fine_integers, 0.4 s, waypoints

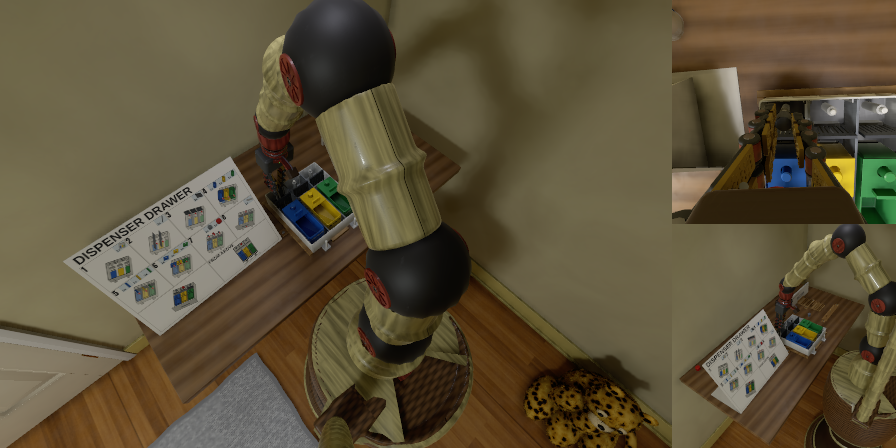R 566 -85 108, 17 5 -98, 1 -100 -5, 18. Base. Camera 26 147 860, 36 -32 -87, -66 -75 0
56634,-8507,10767,-30767,-82,-2612,1781,0,0,0

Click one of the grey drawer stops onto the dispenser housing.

56651,-8383,10364,-30766,-82,-2605,0,12,8,0
